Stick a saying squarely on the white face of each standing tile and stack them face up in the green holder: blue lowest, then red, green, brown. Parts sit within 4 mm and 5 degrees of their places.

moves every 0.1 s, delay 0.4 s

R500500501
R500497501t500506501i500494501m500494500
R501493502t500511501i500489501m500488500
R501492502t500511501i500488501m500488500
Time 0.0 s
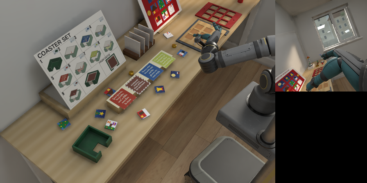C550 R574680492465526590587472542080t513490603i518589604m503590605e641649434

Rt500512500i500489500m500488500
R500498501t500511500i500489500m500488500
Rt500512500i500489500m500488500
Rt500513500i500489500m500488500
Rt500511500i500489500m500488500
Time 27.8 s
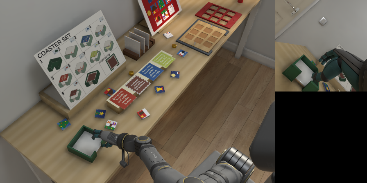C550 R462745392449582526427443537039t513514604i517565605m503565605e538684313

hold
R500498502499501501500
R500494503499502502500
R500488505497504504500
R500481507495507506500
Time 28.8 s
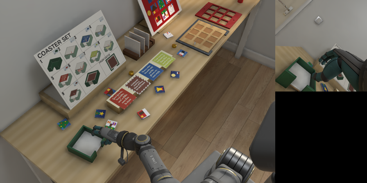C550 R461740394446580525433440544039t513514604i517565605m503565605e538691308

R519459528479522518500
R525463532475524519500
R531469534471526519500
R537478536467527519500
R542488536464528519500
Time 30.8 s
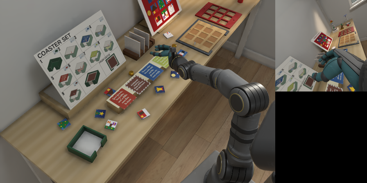C550 R523699483412522542546516587039t513514604i517565605m503565605e581651373

R529539524520493470500e477533531
R520535516519490468500e475533526
R511531509517487467500e474532521
R503527503516484468500e474531516
R495523499514481469500e475530512
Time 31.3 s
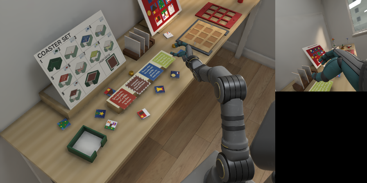C550 R547720506424537554545470584039t513514604i517565605m503565605e576665394

R489521496512480471500e477529509
R485518493510479472500e478527506
R483517490509480475500e480524503
R483515489508481477500e482521501
R483513489506482480500e484519500
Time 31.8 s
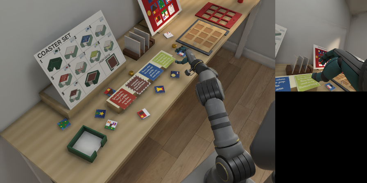C550 R550734508436560549498436577039t513514604i517565605m503565605e564680404

R485511490504484483500e487516500
R487509491503487487500e490513500
R490506493503490490500e492510499
R493504495502493493500e494507499
R496502497501496496500
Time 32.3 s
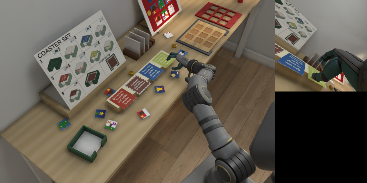C550 R543742503449577539451437560039t513514604i517565605m503565605e555691405

R498501499
hold
hold
hold
R499510501t500504500i500496500m500496500
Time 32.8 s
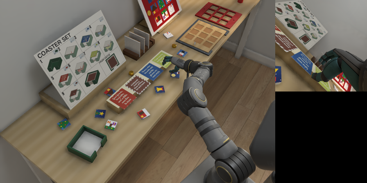C550 R539745501455582536435443550039t513514604i517565605m503565605e551695405

R498518501i500495500m500495500
R498517501t500504500
R499508501t500504500i500496500m500496500
R500501500500499500500t500507499i500496499
R500500500t500501500i500498500
Rt500505499i500496499m500498499
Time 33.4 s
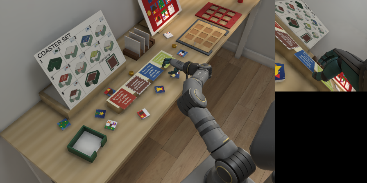C550 R539749501455582536436443550033t513516604i517562605m503562605e551697406

R499501501t500499501i500501501m501500500
R496509503
R493517505m500501501
R488517509
R485512512
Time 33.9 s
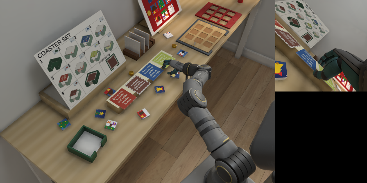C550 R538750501454582535435443550023t513521604i517557605m503558605e552698406

R484504513
R485499511
R491492507
R496490503
R500491501
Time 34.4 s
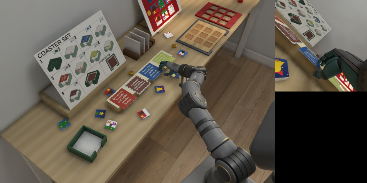C550 R533756505455582535435443550026t513520605i517559606m503559606e553703408

hold
hold
hold
Rt500504500i500495500m500496500
Rt500507500i500493500m500494500
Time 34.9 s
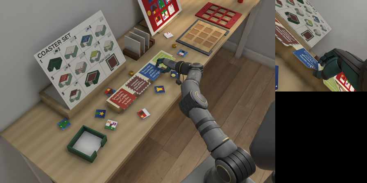C550 R530753507455582535435443550026t513520605i517559606m503559606e554704409

hold
Rt500506500i500493500m500494500
Rt500506500i500493500m500494500
Rt500505500i500493500m500494500
Rt500506499i500492499m500494499
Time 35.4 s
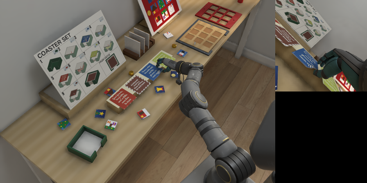C550 R531753507455582535435443550018t513524605i517554606m503555606e554703409

Rt500506499m500494499
Rt500505500m500494500
Rt500504500i500499500
R499500499t500505498i500495498m500499499
R497499498505500496500t502517492i499487494m501496496
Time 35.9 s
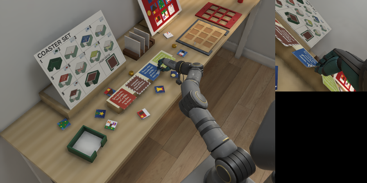C550 R531753507455582535435443550001t513532605i517545606m503547605e554703409

R496497497510500492500t503527485i498481490m501492494
R495496496514500489500t504529484i498480490m501491495e480496487
R495496495515500488500e479496486
R495497494516500487500
R495498494517500487500i498480489m499491495
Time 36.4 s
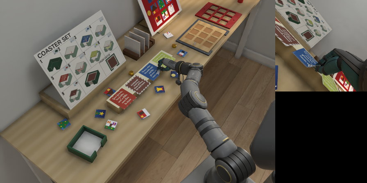C550 R530753507457582538434443548000t513534604i518543605m504544605e553703408

R495499493517500487500
R495500493516500487500
R495500493516500487500
R495501493516500487500
R495502493517500487500
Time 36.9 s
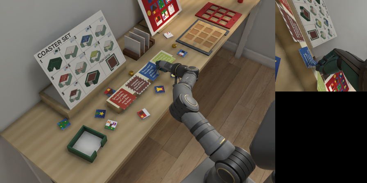C550 R528751505473576559422446533000t512535604i517542605m504544604e544701402

R496503493516500487500e483511484
R496503494515500488500
R497503494513500490500
R498502496508500494500
R499500497t507527485i498481490
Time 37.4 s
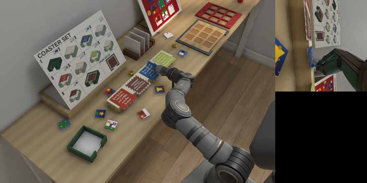C550 R527751503487562578412457520000t511535604i518542605m502544604e536701395

R499494499
R498487499
R496482499
R495480499
R496477500497501502500
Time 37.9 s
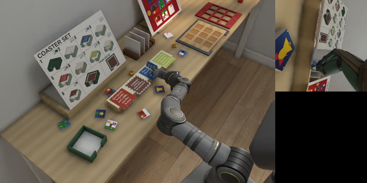C550 R526751502494551586408465514000t512535604i518542605m502544604e532705391

R497474501493501505500
R498476502488501508500
R500480503484501510500
R502484504482501511500e513485509
R503485504482501512500
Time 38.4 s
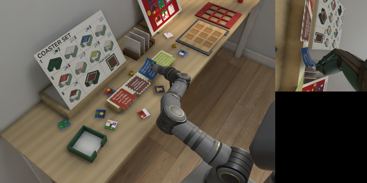C550 R524743502494552585408463516000t513535604i518542605m502543604e531700389

R503486504482501512500
R503485504481501512500
R503486504481500512500
R503486504481500512500
R503486504482501512500
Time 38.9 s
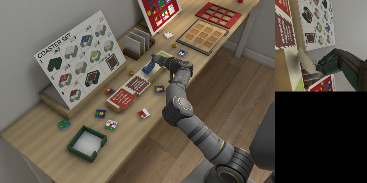C550 R524735503484571569416454528000t513535604i518542605m502543604e536692391

R503486504482501511500i498480488
R503487503483501511500
R503488503484501510500
R501492502490500507500
hold
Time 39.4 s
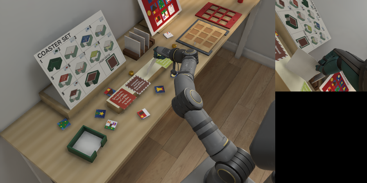C550 R524729504470584545426449544000t513535604i518542605m502543604e545687397

R500500500499500501500
R500500500
hold
R498500498
R487501484500499500500e486494487
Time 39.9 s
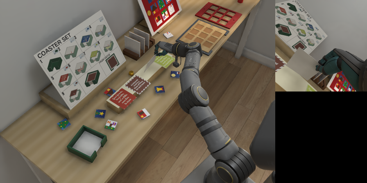C550 R524725504460587530431450553000t513535604i517542605m502543604e551688402

R474501469500498500500e476486474
R465501457500497500500e471481464
R462502453500497500500
R461503451500497500500
R460503451
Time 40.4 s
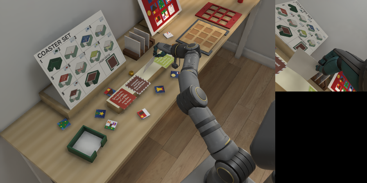C550 R522725501460587530431450553000t513535604i517542605m502543604e549687400

R460503451499497500500e485484458
R460503451499497500500e488487459
R460503451500496499500e491488460
R460502451500497499500e495488461
R460502452500497500500e497490463
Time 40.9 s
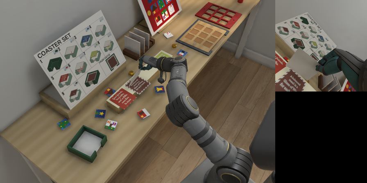C550 R503726479459586529430449550000t513536604i518542605m502543604e538677382

R461502452499497500500e499492465
R461503452499497500500e500494466
R461503452499497500500e501495468
R460503451500497500500e502497469
R460502451500497500500e502498471
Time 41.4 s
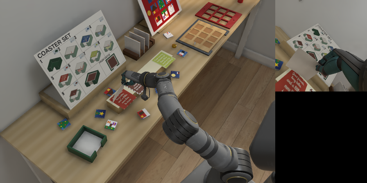C550 R484728455457586527427450546000t513536604i518542605m502543604e534671363

R460502451500497500500e502500472
R461502452500497500500e501502474
R461503453500497500500e500505476
R463504454500497500500e499507478
R471509464e496510482
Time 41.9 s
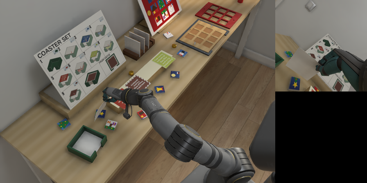C550 R465729432456587525425450543000t513536604i518542605m502543604e534669348

R480512476500498500500e494512487
R490511489t505526486i498479489m502490495
R496505495
hold
hold
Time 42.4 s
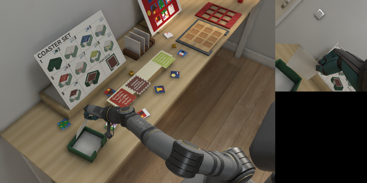C550 R448732412456587523423450540000t513536604i518542605m502543604e534672337

hold
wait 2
R500512500500499501500
R500525499500498501500
R500532498500497500500
R502531498499498498500
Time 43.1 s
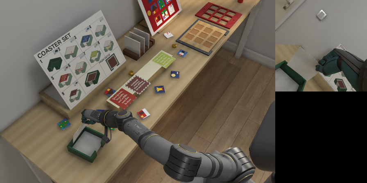C550 R447734409456587523423450539000t513535604i517542605m501542604e533674335

R508525496497499495500
R514521494495499490500e502494505
R513520494493500485500t505528485i498478488
R510521496492500482500i498479488
R506520499492500483500
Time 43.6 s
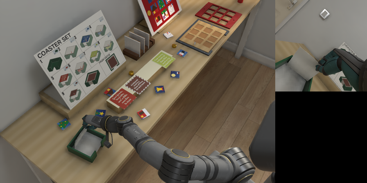C550 R447744408455587521421450537000t513535604i517542605m501542604e529680334

R503517501493500485500
R501510501495500491500
R500503501498500496500
R501500500
hold
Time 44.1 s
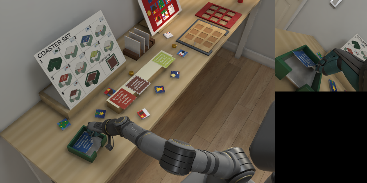C550 R452755406476596511413473541000t513534604i517541605m502542604e530675341

hold
hold
hold
R502500502500499500500
R503501503
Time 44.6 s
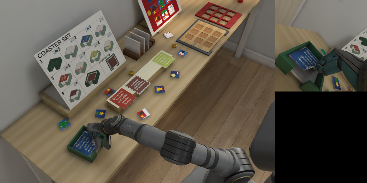C550 R452758406484598508411482542000t513534604i517541605m502542604e530674346

R503504503499499499500
R502506502499499498500
R501506501499499497500
R500506501499500498500
hold
hold
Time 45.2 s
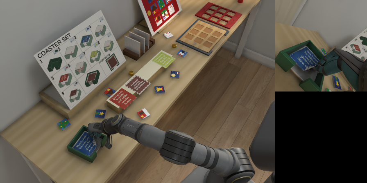C550 R453759406484599507410483541000t513534604i517541605m502542604e530674347

hold
Rt502522490i499484492m502493496
Rt501508497i499494498m501498499
Rt500499500i500501500m500501500
R501500501t500499500i501501500m500501500
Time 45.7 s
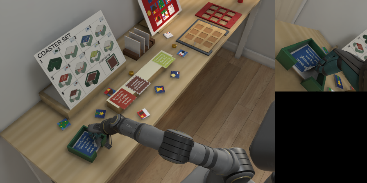C550 R453761406487599506410485541000t513534604i517541605m502542604e529675348

Rt500498500i501504501m499502500
Rt501498500i500504500m499503500
Rt500495499i500509500m499507500
Rt501493500i500513500m501508501
Rt500493500i501510500
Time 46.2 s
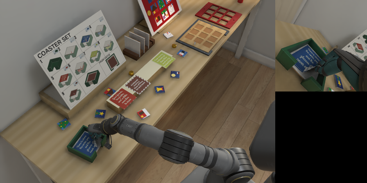C550 R453761406486599506410485541000t512532604i517541605m502543604e529675348

Rt501494500i500505500m502504501
hold
R500503501i500499500m501501500
R500505501t500499500
R502503500
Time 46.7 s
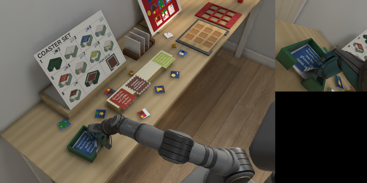C550 R453761406487599506410485541014t513525604i518553606m502551605e529675348

R504500499t500502501
R506495498e503496495
R507492497t500504500
R507490497t500504500
R505489498499500499500
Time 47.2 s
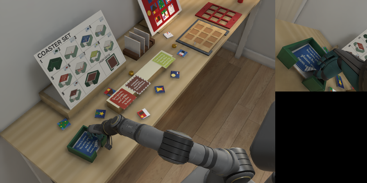C550 R453762406487599506410485541018t513521604i518552606m503552605e529676348

R497486501498503496500
R490484505497505494500
R490487506498505494500
hold
hold
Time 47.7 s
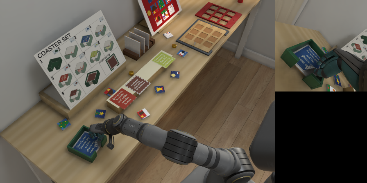C550 R456758405487599505410486541013t513526605i518552606m503552605e531673346

hold
hold
R501511500499500500500
R501522500499500499500
R501526501
R500522501
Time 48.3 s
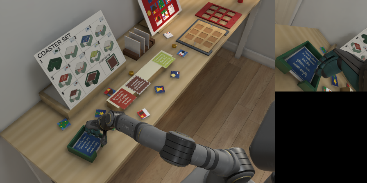C550 R453754406494600503411493546013t513527605i518552606m503552605e530674346

R500513500
hold
R501502500
Rt500499500
hold
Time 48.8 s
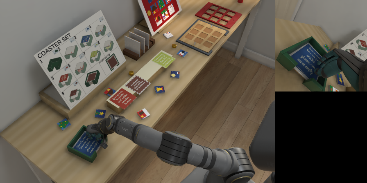C550 R453763406495600503411494546013t513527605i518552606m503552605e528677348

R500500501t500496500i500503500m500502500
R500489501t500492500i500506500m500506500
R501475500t499491500
R506463497501498500500t500494500
R514461494502495500500t500499500
R526472488504490501500
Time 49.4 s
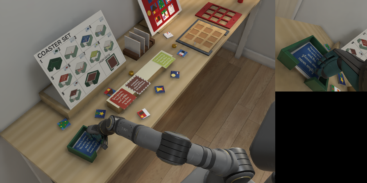C550 R453763406495600503411494546014t513526604i518553606m503553605e528678348

R536486482506486501500
R543497478508483501500
R545500477509482501500
R546501477509482501500
R545502478508482500500
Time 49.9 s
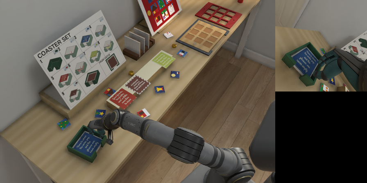C550 R459749402493600506408492538025t513520604i518558606m503558605e535668345

R541502480507484500500
R534502483506487500500
R521501489504492500500
R510501496
hold
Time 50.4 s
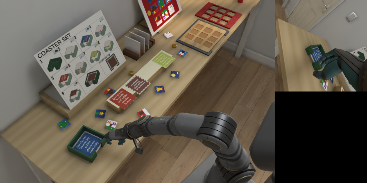C550 R480749392488598517401486509025t513520604i518558606m503558605e554654348

hold
hold
hold
B502497500
B506491500
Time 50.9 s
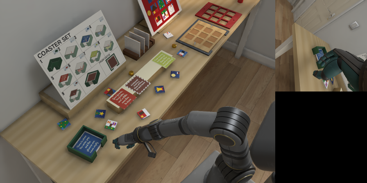C550 R487749388486597521401486499025t513520604i518558606m503558605e563651349

B510483500
B514476500
B518470500
R500500501 B522465500
B525459500
B528454501
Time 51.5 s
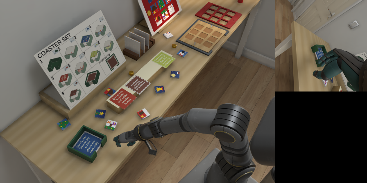C550 R488749392486597521401486499025t513520604i518558606m503558605e564651354

B531450501
B533447500
B535443500
B536441500
B537440500
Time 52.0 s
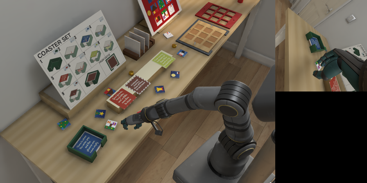C550 R495749415486597521401486499025t513520604i518558606m503558605e571651376

B537439500
B537439501
B536441501
B535443500
B534445500
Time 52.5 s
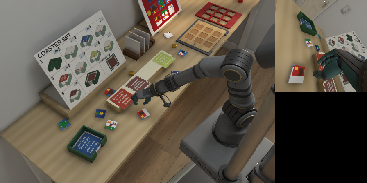C550 R505749450486597521401486499025t513520604i518558606m503558605e581651411

B532448500
B529452500
B526457500
B523462501
B520468501
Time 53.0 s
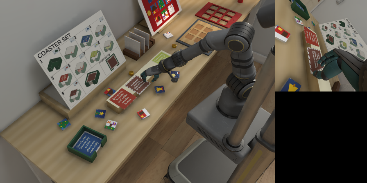C550 R516749485486597521401486499025t513520604i518558606m503558605e592651447

B516474500
B512481500
B508488500
B503494500
hold
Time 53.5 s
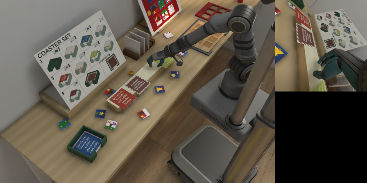C550 R524749511486597521401486498025t513520604i518558606m503558605e600651472

hold
hold
hold
hold
R497494513503493501500
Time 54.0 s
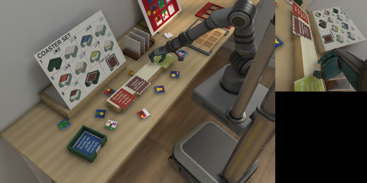C550 R526749517486597521401486498025t513520604i518558606m503558605e602651478

R494488525507487501500
R493484533509482501500
R493484535509481501500
R493484535509480502500
R493484536509481502500
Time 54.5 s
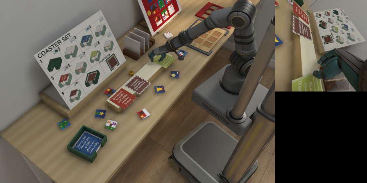C550 R525748520484596522401485493025t513520604i518558606m503558605e602651479

R493483536509481502500
R494483536509481501500
R493484536510481501500
R493484536510481502500
R493484536509481502500
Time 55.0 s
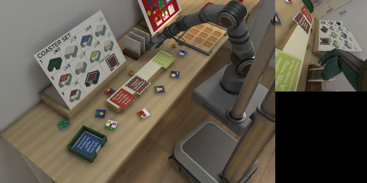C550 R521740536474592530409487461025t513520604i518558606m503558605e594654483

R493484536509481502500
R491487536509481502500
R489492536509482502500
R488504529506487501500
R487514520503493501500
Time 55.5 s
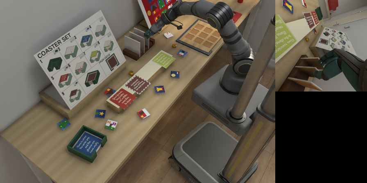C550 R517732553462586534426493433025t513520604i518558606m503558605e585660491

R491513510
R496506504
hold
hold
Re496502497
